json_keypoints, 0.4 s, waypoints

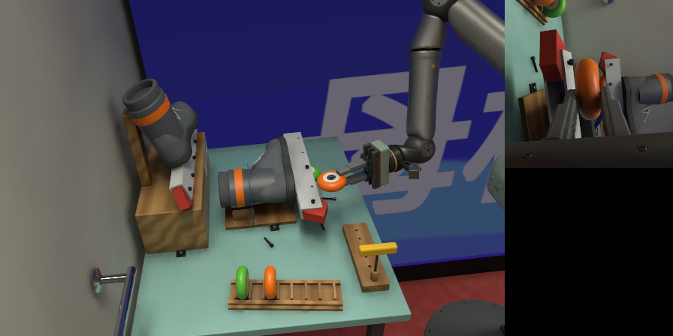R 507 -80 148, 96 28 -8, 9 -3 100, 24. Base. Camera 750 792 833, -2 -81 -58, -99 8 -7
{"arm": {"points": [392.5, -113.1, 157.1, 505.5, -79.1, 126.4, 509.3, -80.2, 169.7]}, "base": [0.0, 0.0, 0.000]}

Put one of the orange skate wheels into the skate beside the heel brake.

{"arm": {"points": [380.4, -137.2, 98.7, 496.7, -107.8, 81.9, 496.8, -107.9, 115.1]}, "base": [0.1, 0.0, 0.000]}
